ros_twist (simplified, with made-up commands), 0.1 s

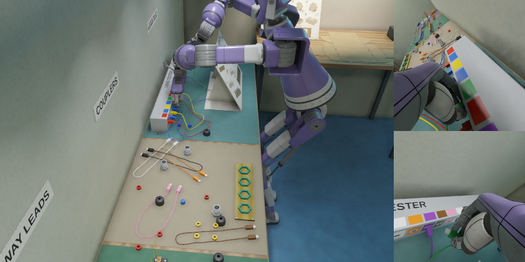R 486 -204 157, 0 -1 -100, 65 -76 1, 8, tips 15 35 124, 24 58 125, 6 58 125, -10 43 56. L 535 95 56, 0 0 -100, 0 -100 0, 11, tips 12 -34 124, 22 -60 126, 5 -60 126, -10 -43 55. Base. Camera 279 1509 966, 9 -79 -60, -99 -10 -1

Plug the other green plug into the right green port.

right_twist: {linear: {x: 0.000, y: 0.000, z: 0.000}, angular: {x: 0.00, y: 0.00, z: 0.00}}
right_gripper: {position: 0.000}
right_thumb: {thumb_x: 0.000, thumb_y: 0.000, thumb_z: 0.000}
right_index: {index_x: 0.000, index_y: 0.000, index_z: 0.000}
right_middle: {middle_x: 0.000, middle_y: 0.000, middle_z: 0.000}
right_ring: {ring_x: 0.000, ring_y: 0.000, ring_z: 0.000}
left_twist: {linear: {x: -0.046, y: -0.004, z: -0.009}, angular: {x: 0.00, y: 0.00, z: 0.00}}
left_gripper: {position: 0.015}
left_thumb: {thumb_x: 0.000, thumb_y: 0.000, thumb_z: 0.000}
left_index: {index_x: -0.001, index_y: -0.018, index_z: 0.001}
left_middle: {middle_x: 0.000, middle_y: 0.000, middle_z: 0.000}
left_ring: {ring_x: 0.000, ring_y: 0.000, ring_z: 0.000}
cmd_vel: {linear: {x: 0.000, y: 0.000}, angular: {z: 0.00}}
